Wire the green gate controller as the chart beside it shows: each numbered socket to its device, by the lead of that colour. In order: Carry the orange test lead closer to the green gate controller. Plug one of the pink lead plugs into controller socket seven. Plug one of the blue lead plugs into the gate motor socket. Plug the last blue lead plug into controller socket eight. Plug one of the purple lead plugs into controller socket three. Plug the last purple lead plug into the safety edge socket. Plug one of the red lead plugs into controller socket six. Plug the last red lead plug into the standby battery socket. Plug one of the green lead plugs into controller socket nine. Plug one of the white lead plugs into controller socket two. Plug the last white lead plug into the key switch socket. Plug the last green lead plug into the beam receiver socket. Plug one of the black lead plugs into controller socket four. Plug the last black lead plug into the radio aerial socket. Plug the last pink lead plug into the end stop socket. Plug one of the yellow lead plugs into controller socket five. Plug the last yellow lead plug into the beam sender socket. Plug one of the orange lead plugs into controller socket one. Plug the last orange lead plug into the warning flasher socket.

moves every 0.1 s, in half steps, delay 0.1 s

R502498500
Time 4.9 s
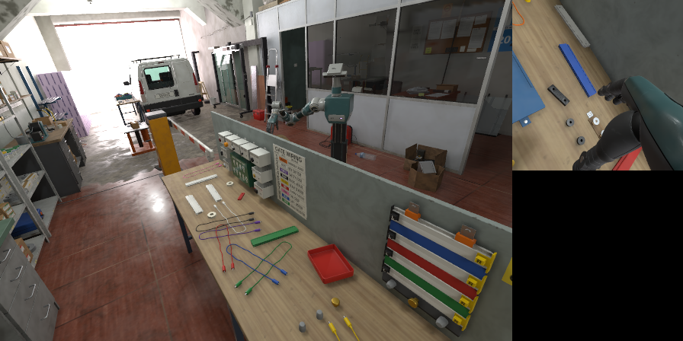C526 R525662768499600500449499414096t515488623i521606624m504606625r487607622l472604602e569663845

B500502499
B502506497
R504500499 B504513495
B506520492
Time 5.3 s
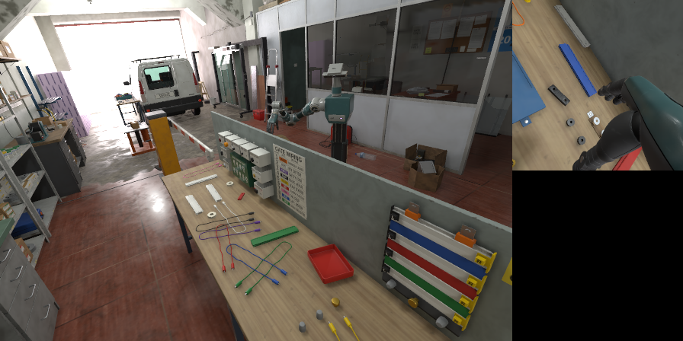C526 R525662768500600500449499414096t515488623i521606624m504606625r487607622l472604602e570663844

B507526489
B509532486
B510538484
B512543482
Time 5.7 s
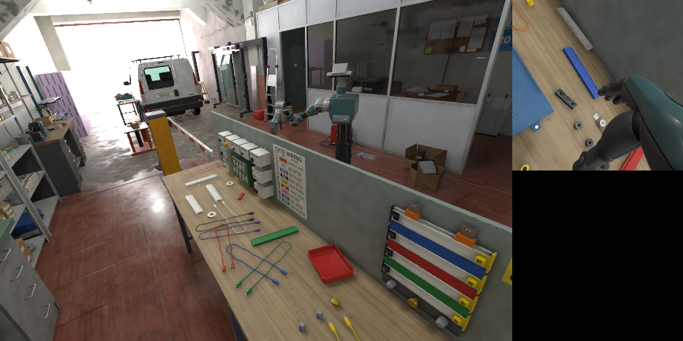C526 R534662763499600500446499416096t515488623i521606624m504606625r487607622l472604602e579663840

B514548480
B516553477
B517558475
B518561474
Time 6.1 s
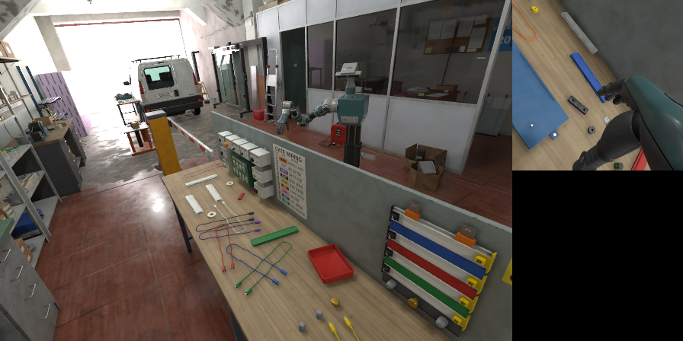C526 R547662756499600500441499419096t515488623i521606624m504606625r487607622l472604602e597663829

B518564473
B519567471
B520569470
B521571469
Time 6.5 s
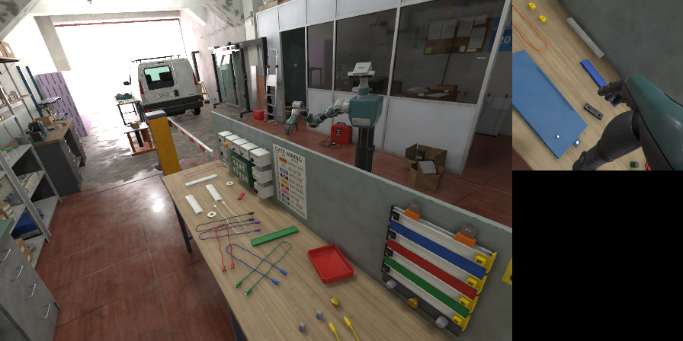C526 R565662744499600500435499424096t515488623i521606624m504606625r487607622l472604602e619663814

B522572469
B522573469
B522573469
B521573469
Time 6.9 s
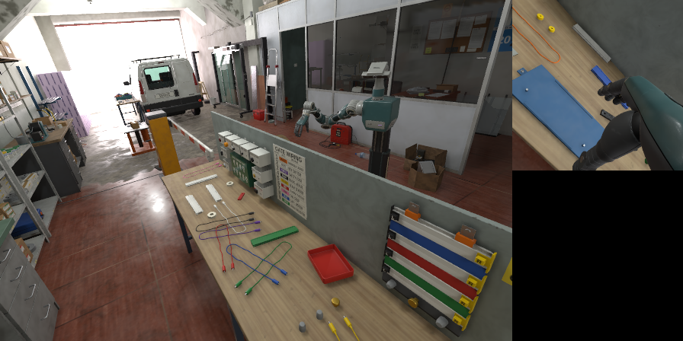C526 R583662730499600500428499431096t515488623i521606624m504606625r487607622l472604602e643663794

B521571469
B520569470
B520567471
B519564473
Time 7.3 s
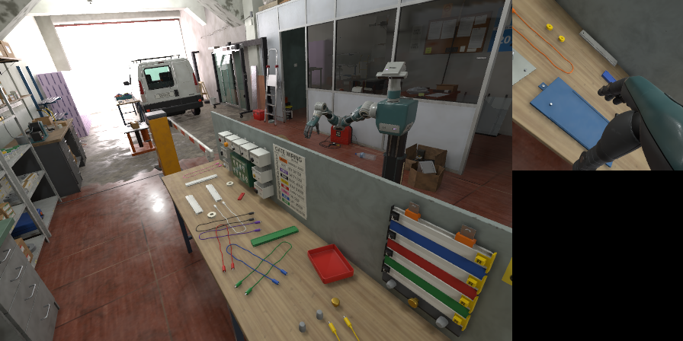C526 R599662714499600500422499437096t515488623i521606624m504606625r487607622l472604602e666663773

B518561474
B516557476
B515553477
B514548480
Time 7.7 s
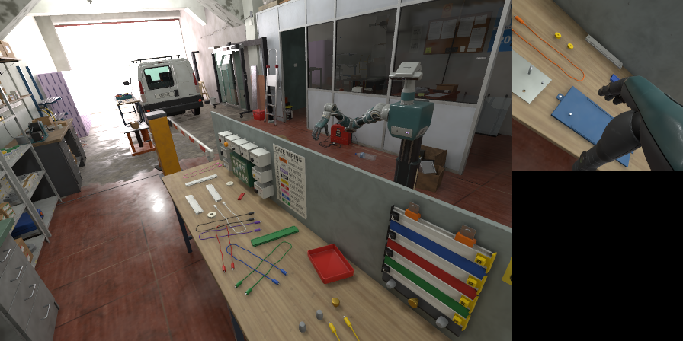C526 R612662700499600500418499443096t515488623i521606624m504606625r487607622l472604602e683663753

B512542482
B510537484
B509531486
B507526489
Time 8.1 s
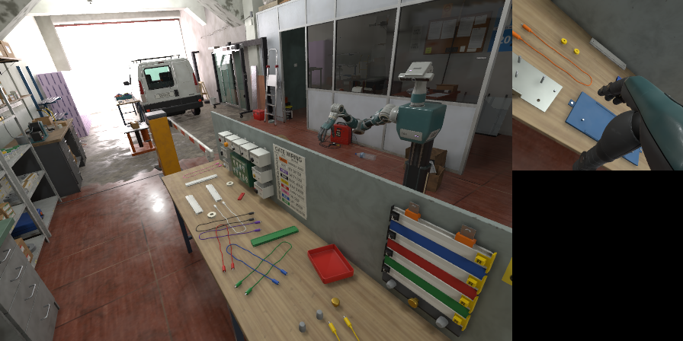C526 R620662689499600500415500448096t515488623i521606624m504606625r487607622l472604602e694663738

B505519492
B503513495
hold
hold
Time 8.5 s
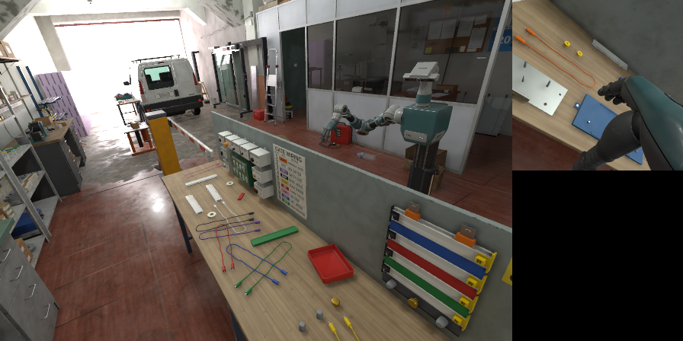C526 R623662685499600500414500449096t515488623i521606624m504606625r487607622l472604602e699663730

hold
hold
hold
R503498495
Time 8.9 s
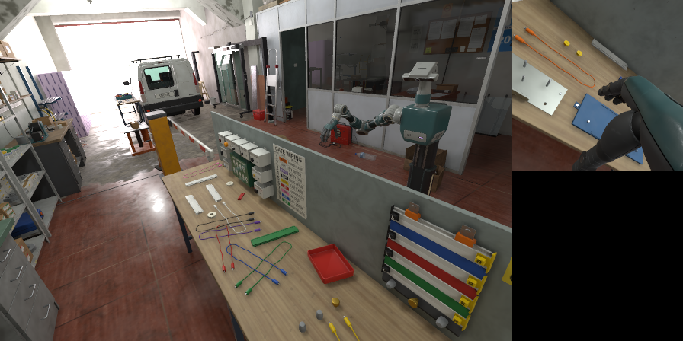C526 R623662685499600500414499449096t515488623i521606624m504606625r487607622l472604602e699663730

Rm500497500
Ri498500500m500480498r500487501l500497502
Ri496500500m501453483r500460494l502476507
Ri495500500m502445459r502439468l506444494
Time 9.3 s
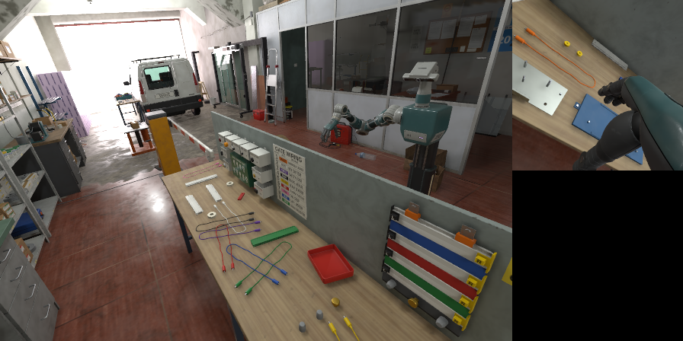C526 R623662685499600500414499449096t515488623i520606624m504593624r487598622l472602604e699663730

Rm502461454r503450451l507440465
Ri498500500m501485468r502476457l504463454
Rr501495478l501491465
Rm500500496
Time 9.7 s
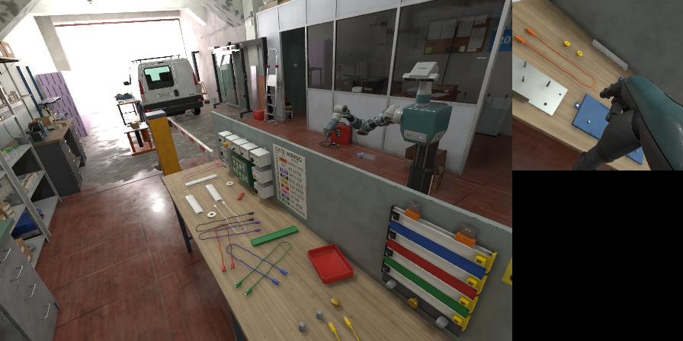C526 R623662685499600500414499449071t515488623i516605624m506544577r490540573l478538568e699663730

Rt500501500i500499500r500501495l501501495
R493510485496498499500t500506501i500493501r500501496
R479524463487496496500t500511501i500489501
R464542437479496496500t500515501i500486501
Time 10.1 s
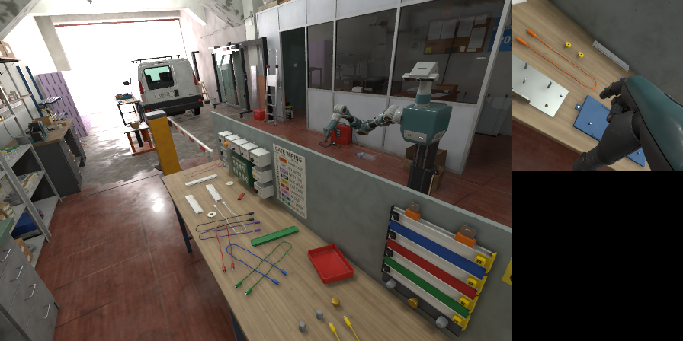C526 R622663683500600498414499449065t515492624i516600625m506544574r490540567l479539560e699663730

R453554419472496493500t500513500i500486500
R449562408468496492500t500512500i500487500
R450560401466496492500t500513500i500488500
R451558397468498493500t500514500i500488500
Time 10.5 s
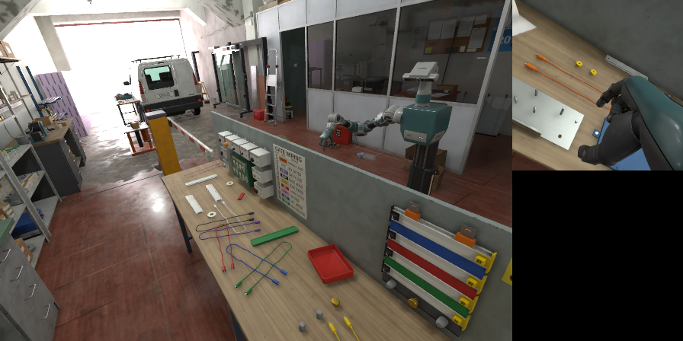C526 R612675666507597478416494446040t515508624i516583625m506544574r490540567l479539560e694665728

R453556395472500493500t500511500i500488500
R456556392476502490500t500509500i500495500
R458554392478502490500t500503500i500496500
R458554390482502489500t500502500i499498500
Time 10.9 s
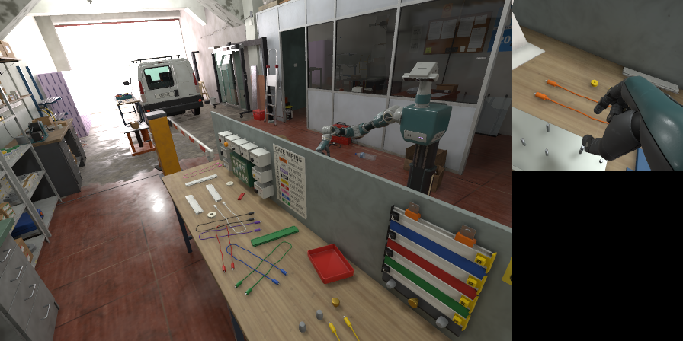C526 R603686643514591461415491448020t515522624i516571625m506544574r490540567l479539560e683668721

R458554390485504486500i500498500
R460554387489502486500t501516496i502484496m500500498r500500498l500500498
R460556389493502485500t500502500i500499500m500499500r500500499l500500499
R463552395495502485500m500500501l500500501
